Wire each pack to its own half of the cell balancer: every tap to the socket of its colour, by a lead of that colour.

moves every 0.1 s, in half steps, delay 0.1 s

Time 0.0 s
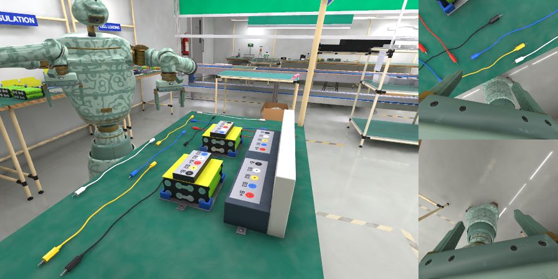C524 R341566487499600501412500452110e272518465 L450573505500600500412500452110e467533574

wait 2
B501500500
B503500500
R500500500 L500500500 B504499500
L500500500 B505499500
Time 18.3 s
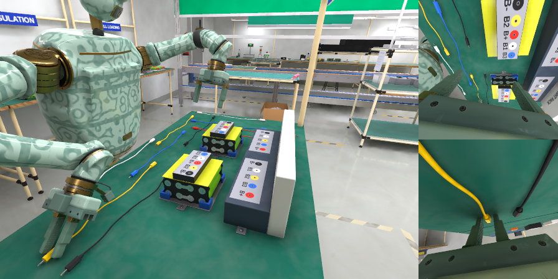C524 R411606334477570432595500468023e371533334 L494557461478593471580500439110e485497545

hold
R500508500
hold
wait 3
R500482500
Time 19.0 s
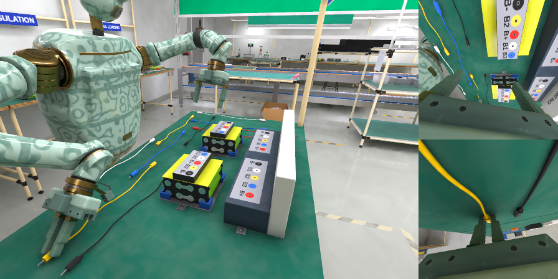C524 R411606334477570432595500468013e371533334 L494557461478593471579500439110e485497545

R496454495
R477428483503502497500
R454416471506504498500
R435430458510508497500
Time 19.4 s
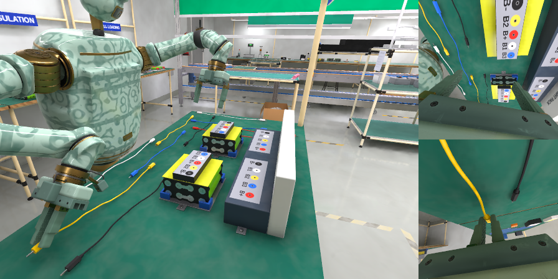C524 R408595331477572434594500467013e364529334 L494557461478593471580500439110e485497545

R423450447515510495500
R418462441519512492500e374470553
R417464442523514490500e386484561
R426454450526516488500e408492558
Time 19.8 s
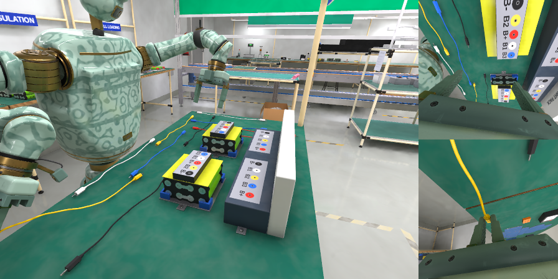C524 R392584319476581446591500459013e338520342 L494557461478593471580500439110e485497545

R443440462525516486500e437496546
R492438499527516485500e483494514
R540442534528518484500e521488485
R571460558528518484500e542488469
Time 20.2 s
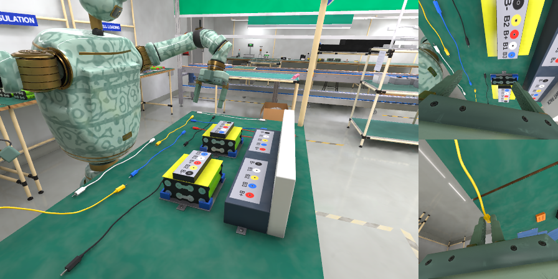C524 R385571315481593467585499448013e324518351 L493557461478593471580500439110e485497545

R583482569527518482500e550494466
R586490573527518479500e551504467
R588492575529518478500
R589492576527518477500
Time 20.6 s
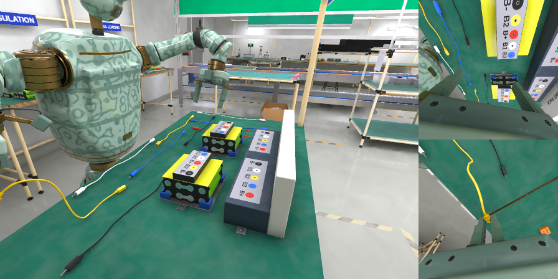C524 R402567330492599489577499437013e333517345 L494557461478593471579500439110e485497545

R588492575526518478500
R586492573525518476500
R586492573523518475500
R586492576522518473500
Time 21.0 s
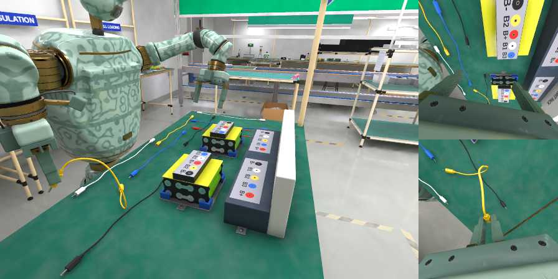C524 R421564345509599507568499426013e343518340 L494557461478593471580500439110e485497545

R588492578522518473500
R585492575522518473500
R585492575521518472500
R586492576519518470500
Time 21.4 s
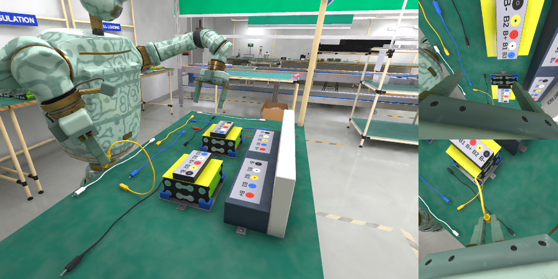C524 R440562361530593520556500417013e351519337 L494557461478593471580500439110e485497545

R586492576518518469500
R589494576517516470500
R590498578515516471500
R594508573512514477500e582518491
